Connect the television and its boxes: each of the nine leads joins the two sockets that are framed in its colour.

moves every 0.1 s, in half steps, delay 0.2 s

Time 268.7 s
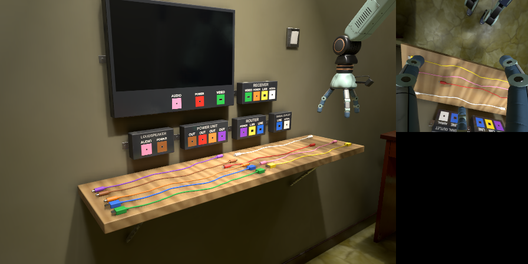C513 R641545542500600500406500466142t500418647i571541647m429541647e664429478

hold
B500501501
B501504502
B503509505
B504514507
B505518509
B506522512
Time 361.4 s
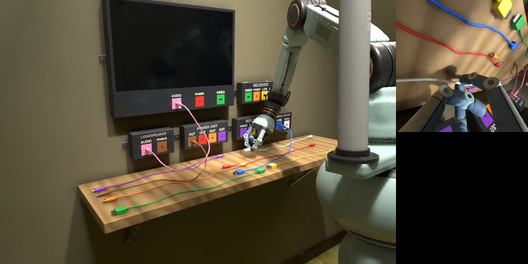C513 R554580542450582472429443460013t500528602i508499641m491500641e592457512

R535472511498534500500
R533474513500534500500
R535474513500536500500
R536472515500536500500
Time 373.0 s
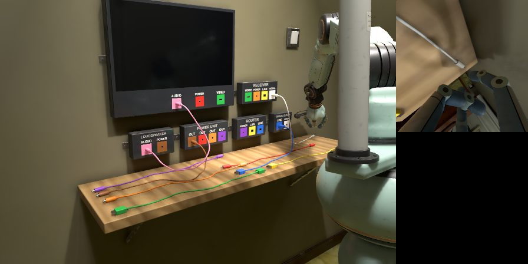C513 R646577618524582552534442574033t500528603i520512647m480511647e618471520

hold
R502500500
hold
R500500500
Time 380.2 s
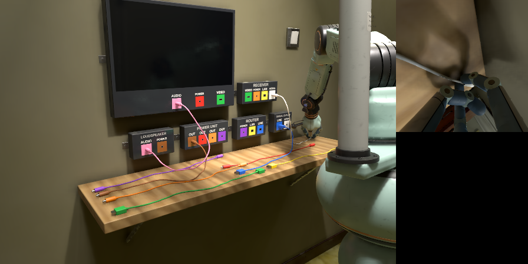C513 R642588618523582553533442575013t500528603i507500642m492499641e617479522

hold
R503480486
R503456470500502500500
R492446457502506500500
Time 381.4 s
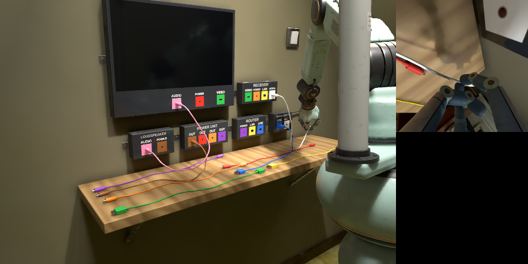C513 R630574596525580554534441573013t500528602i508500642m492499641e609453512

R474498460500474500500
R478498464500472500500
R481498468500468500500
R485498469500464500500
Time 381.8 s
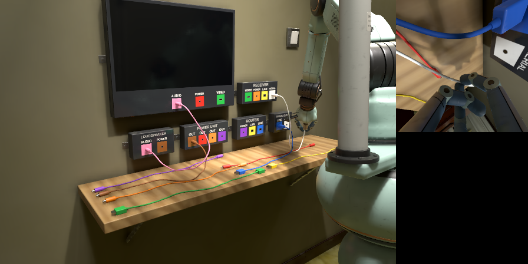C513 R622573586517580558522440577013t500528602i508500642m492499641e607447508

R489498473500464500500
R492498479500462500500
R496496484500462502500
R501496488498462502500
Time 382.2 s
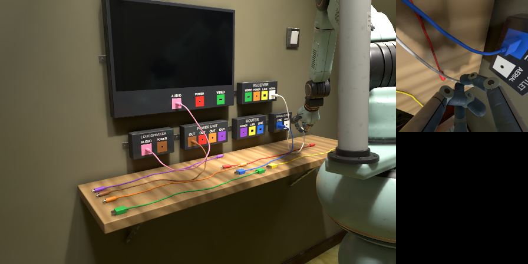C513 R618572580502580561502439580013t500528602i508500642m492499641e611444505

R503494494498462500500
R504494502498460500500
R501494510500462500500
R494492525500462498500
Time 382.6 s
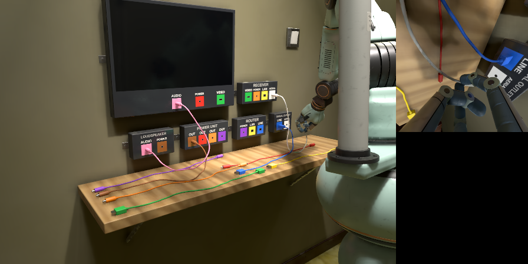C513 R618571577485580558480440577013t500528602i508500642m492499641e617443504

R486492540498464498500
R480496546498474500500
R476498543498488500500
R482498526500496500500
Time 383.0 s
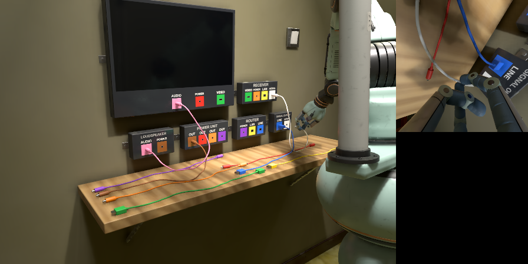C513 R616569582470581551459441569013t500528602i508500642m492499641e621446506

hold
hold
R502500500
hold
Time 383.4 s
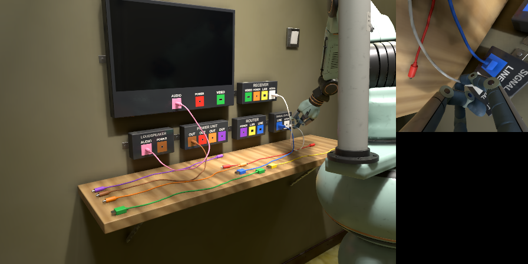C513 R613569588467581549455441567013t500528602i508500642m492499641e620449508

hold
R498500500
R496502504
R495504507
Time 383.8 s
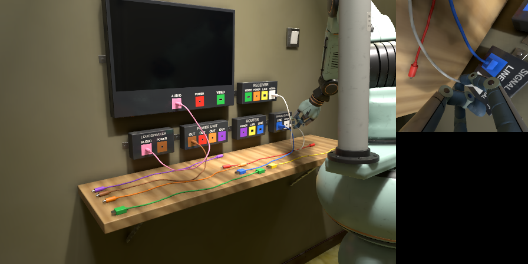C513 R613569588467581549455441567013t500528602i508500642m492499641e620449508

R495506507
R495504507
R495500507
R495500507
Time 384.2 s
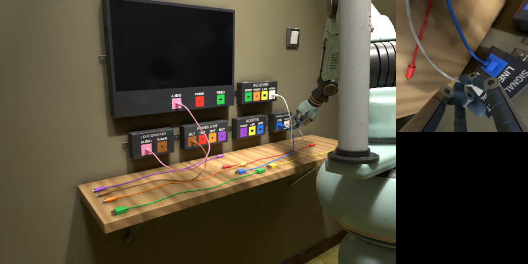C513 R612570589467581549455441567013t500528602i508500642m492499641e619450509

R497500506
R497500506
R500500500
hold
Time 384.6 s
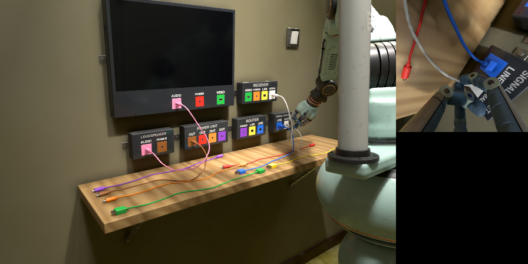C513 R611570590467581549455441567013t500528602i508499642m492498641e619450509

hold
hold
hold
hold
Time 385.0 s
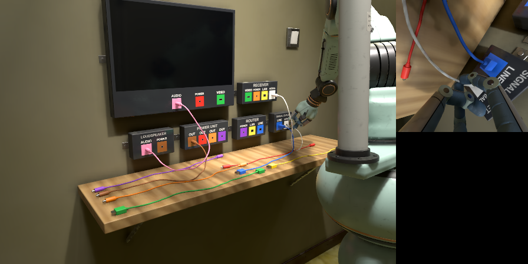C513 R611570590467581549455441567013t500528602i508499642m492498640e619450509

R498496502
R498494502
R498492502
R498492502
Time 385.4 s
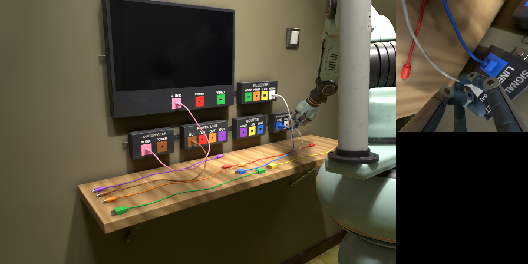C513 R611570590467581549455441567013t500528602i508499642m492498640e619450509

R498494502
R498494502
R498496500
R496500498
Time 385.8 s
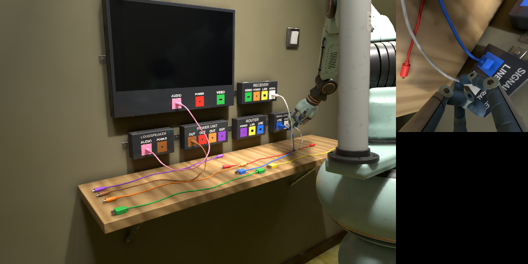C513 R611568590467581549455441567013t500528602i508499642m492498640e619449509

R500502502
R507502507
R503502506
R496500504
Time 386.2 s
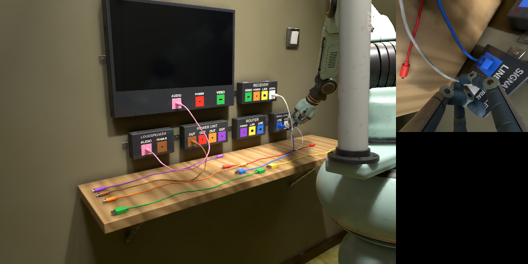C513 R610568590467581549455441567014t500528602i508498641m492498640e618449509

R494500505
hold
R496500504
hold
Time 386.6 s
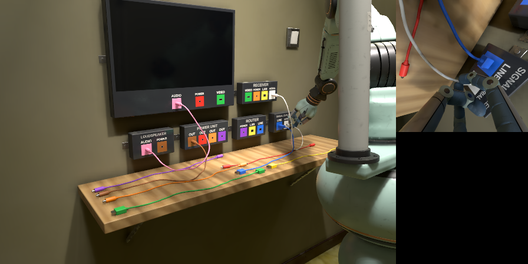C513 R611569591467581549455441567014t500528602i508497641m492497640e619450509

hold
hold
R493500513502500502500
R490500521506500503500
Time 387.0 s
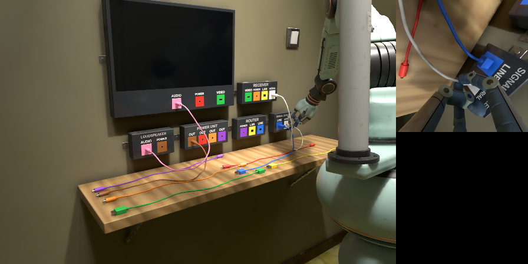C513 R610569591467581549455441567014t500528602i508497641m492497640e618450509

R486498523506500503500
R484498526506500503500
R483500528507500505500
R481500530507500505500
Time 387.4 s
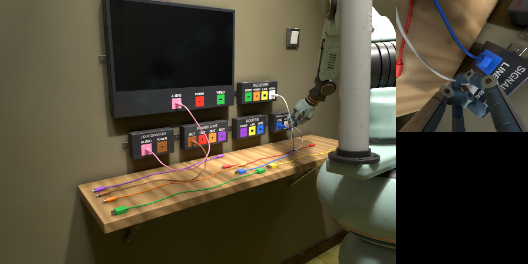C513 R610568593466579551456439566018t500528602i508491638m492491638e618451510

R480500526506500503500
R484500520504498502500t500500501
R491502511
R500502500
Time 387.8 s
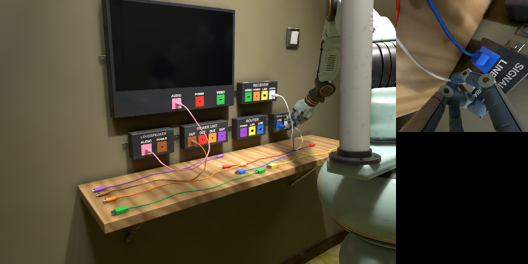C513 R609568595464576554458436564026t500528602i506484634m492485634e618452510

R505504489
R509504485t500500499i484510495
R505502489
hold
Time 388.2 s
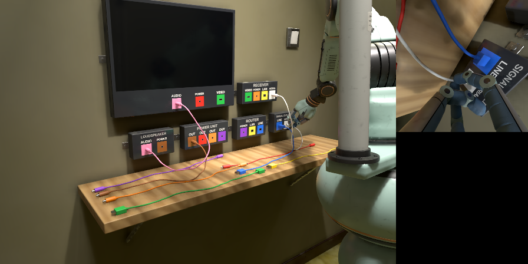C513 R609568593464576554458435563019t500528603i506490638m492491638e619451510

R500500500
hold
R500500502
R495500509502500502500
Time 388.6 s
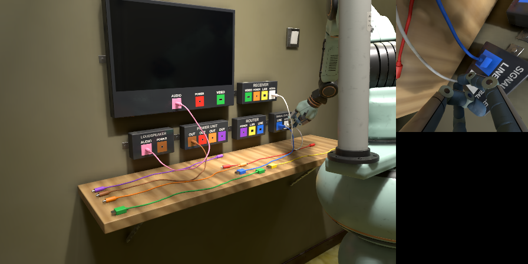C513 R610569592463576554458435563014t500528602i507496640m492496640e620451510

R489498515504500504500
R486498521504500504500
R482498526504500504500
R481498528506500503500
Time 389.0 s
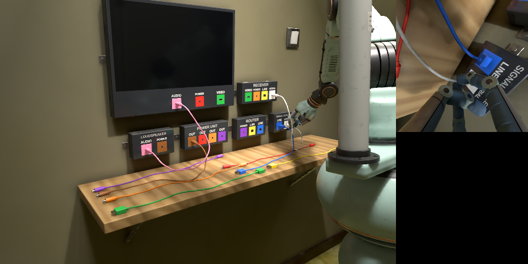C513 R610569592463575555458434562016t500528602i507493639m492494639e620452510

R477498532
R476498537506500503500
R474500537506500503500
R473500535t500500501
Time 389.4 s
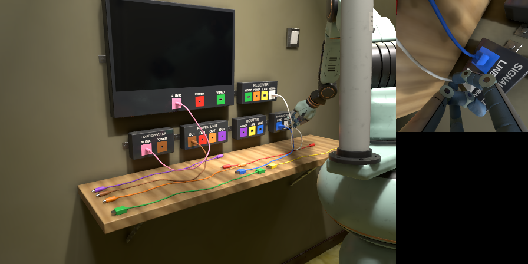C513 R609568595462573556460432561025t500528602i507484634m492485635e619453511

R477500530
R486502518
R496504502
R505506489
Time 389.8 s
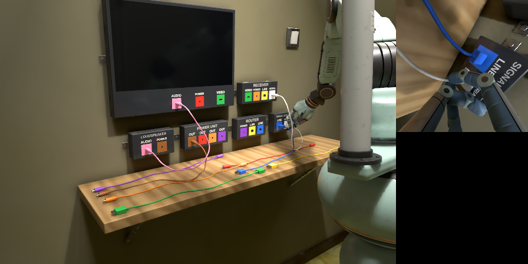C513 R608568596461572558460431560030t500528602i506480632m491482633e619453511

R510504483
R507502489
hold
R498500500502500502500
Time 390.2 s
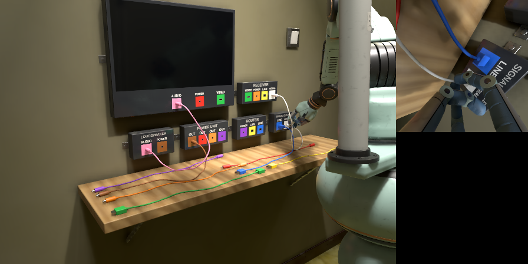C513 R610568593461571558460430559017t500528603i506492638m491492639e621452510

hold
hold
R493498509
R489498515502498502500
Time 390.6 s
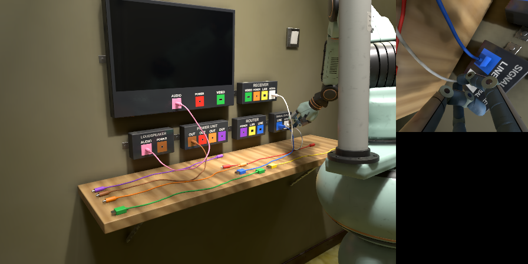C513 R610569592461571559461429559015t500528603i507495640m492495640e621452510

R486496519504498504500
R482498524504500504500
R481498528504500502500
R479498530504500502500
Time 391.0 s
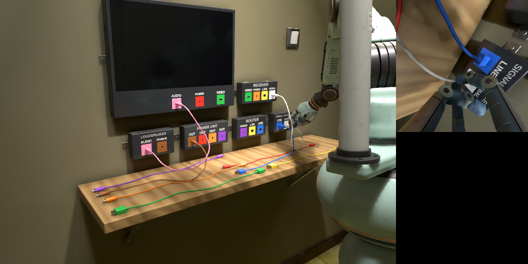C513 R610568593460570559461429558018t500528603i507491638m492492638e621453510

R477498532506500503500
R474500537
R472500541506500503500
R472502541
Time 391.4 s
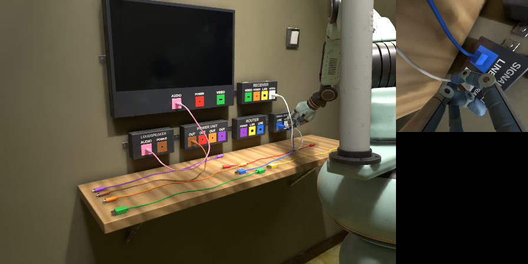C513 R608568595459569560462427557027t500528603i507483633m492484634e620454511

R472504541
R474504539
R481504528
R488504517
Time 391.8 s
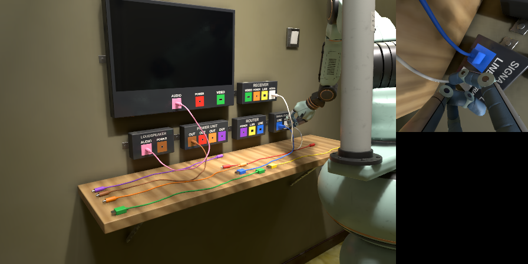C513 R608567596459568561463427557030t500528603i506481630m492482631e620454512

R495506507
R502508496504498504500t500500499
R507508489
R509506487
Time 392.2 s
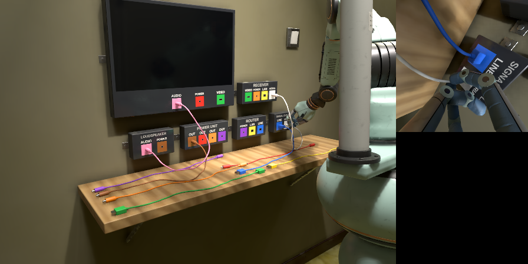C513 R608567595459567562463426556027t500528603i506483633m491484634e620453511

R503504492
Rt500500501
Ri483501491m517502492
Rm517501491
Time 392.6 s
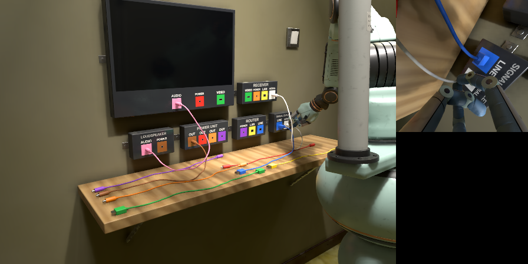C513 R610568592458566562463425555015t500528602i507495639m491495640e622453511

Ri483500490
R502500498
R504500496
R504500496
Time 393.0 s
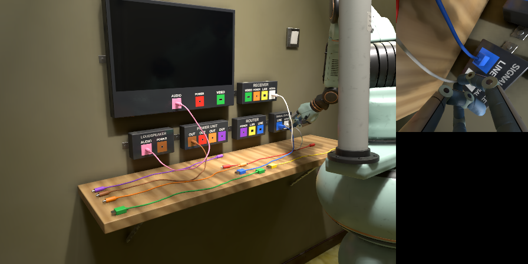C513 R610568592458566562463425555015t500528603i507495640m491496640e622453511

hold
hold
Ri513507502m489506500
Ri510506499m490506499
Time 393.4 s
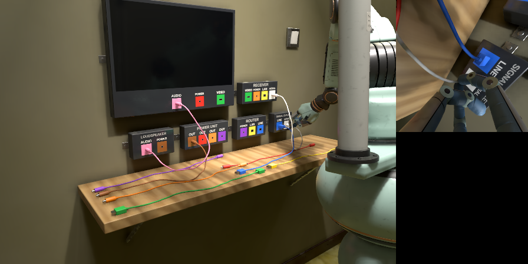C513 R610569592458566562463425555014t500528603i507497640m491498641e623453511

Ri511505499m489505499
Ri514509502m486509502
Ri511510506m491509505
Ri506509506m496508506
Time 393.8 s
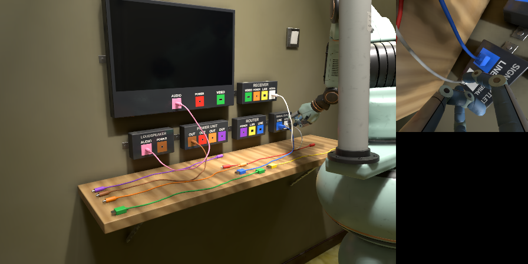C513 R610568591458566562463425555025t500528603i515502640m483503640e623453510

Ri501505504
Rt500500499i498502501m502502502
Ri498501501m502501501
hold
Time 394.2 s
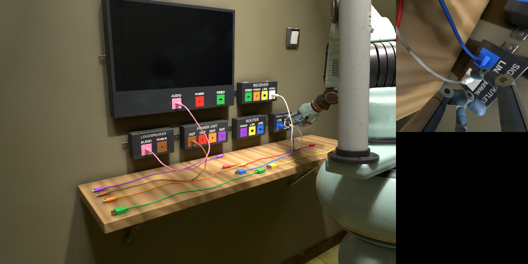C513 R610568592458566562464425555040t500528603i525512646m475512646e623453510

hold
R516490478500498500500t500500501
R531482453500496500500
R541478432500488500500
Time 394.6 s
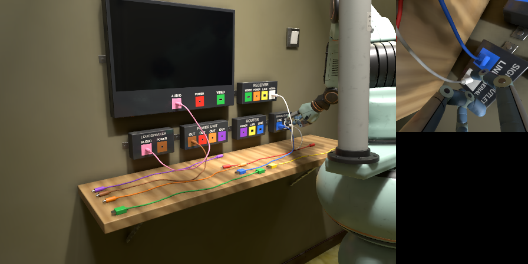C513 R610568592458566562464425555039t500528602i523513647m477513646e623453510

R548480417500482498500
R549482409498476498500
R541488405498470500500
R530496401498466500500
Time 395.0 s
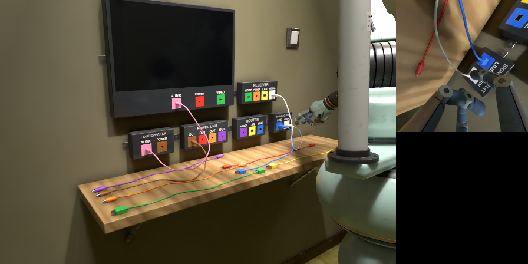C513 R619564577453566559459425551038t500528603i523513647m477513647e630446504

R520500398498462498500
R502504403498460498500
R483508409498462498500
R463514413498462498500
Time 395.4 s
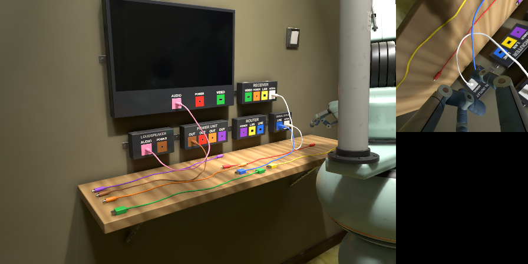C513 R625563555441567546447426541038t500528603i523513647m477513647e640443498

R446516419498462498500
R430518425498462498500
R421518432498462498500
R414516440498464498500
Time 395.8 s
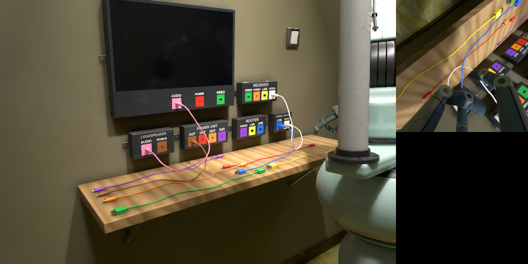C513 R618565536432568527437427525038t500528603i523513647m477513647e640442496

R408516445500466498500
R407514451500468496500
R403514453500466496500
R403512457500466496500
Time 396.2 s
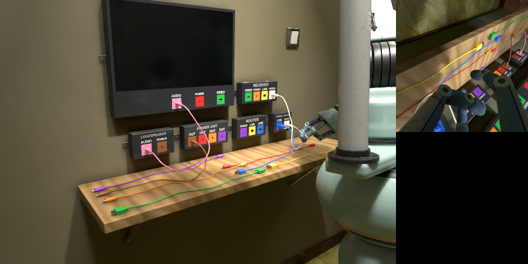C513 R599569521429570508431428507038t500528603i523513647m477513647e631442500

R402510462500466496500
R400508464502466496500
R398508464501466494500
R400510466501466494500
